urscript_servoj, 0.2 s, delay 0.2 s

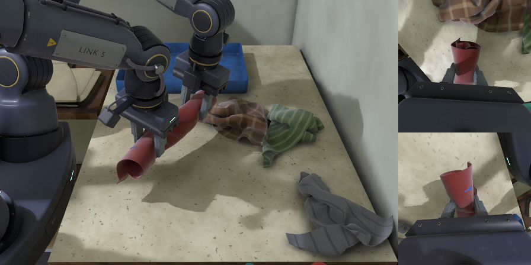R joints -26 25 5 106 -9 56 -21, 378 -10 113, -5 21 -98, -84 52 15, 41. L joints -11 35 11 86 -25 79 -91, 465 120 112, -16 6 -98, 83 -53 -17, 40. Torso joints 399. Base. Camera 483 -653 611, -1 81 -59, 100 1 0
servoj([-0.4625, 0.4383, 0.0836, 1.8476, -0.1568, 0.9767, -0.3593]) # right
rq_move(160) # right
servoj([-0.1940, 0.6122, 0.1850, 1.4931, -0.4306, 1.3808, -1.5884]) # left
rq_move(163) # left
set_torso([0.399])
set_base([0.000, 0.000, 0.0000])

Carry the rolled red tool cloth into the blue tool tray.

servoj([-0.6138, 0.5049, 0.0717, 1.8012, -0.1405, 0.9222, -0.0550]) # right
rq_move(172) # right
servoj([-0.1215, 0.5861, 0.1984, 1.4851, -0.4789, 1.4160, -1.8125]) # left
rq_move(176) # left
